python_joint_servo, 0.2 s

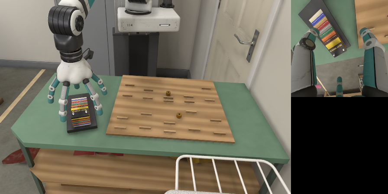R joints 21 57 56 0 68 -33, 719 -248 113, -2 0 -100, 98 21 -2, 158, tips 0 -89 146, 85 -28 147, 53 73 147, -52 72 147, -86 -28 146. Torso joints 712. Base. Camera 1319 -119 540, -81 12 -57, 12 99 3
arm.servo_j([0.358, 0.997, 0.975, -0.009, 1.181, -0.569])
arm.gripper.move(0.158)
arm.move_thumb(0.000, -0.089, 0.146)
arm.move_index(0.085, -0.028, 0.147)
arm.move_middle(0.053, 0.073, 0.147)
arm.move_ring(-0.052, 0.072, 0.147)
arm.move_little(-0.086, -0.028, 0.146)
torso.move(0.712)
base.move(0.000, 0.000, 0.000)

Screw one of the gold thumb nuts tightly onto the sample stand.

arm.servo_j([0.314, 0.945, 1.063, -0.003, 1.142, -0.745])
arm.gripper.move(0.146)
arm.move_thumb(0.000, -0.078, 0.146)
arm.move_index(0.077, -0.026, 0.147)
arm.move_middle(0.048, 0.066, 0.147)
arm.move_ring(-0.047, 0.066, 0.147)
arm.move_little(-0.077, -0.025, 0.146)
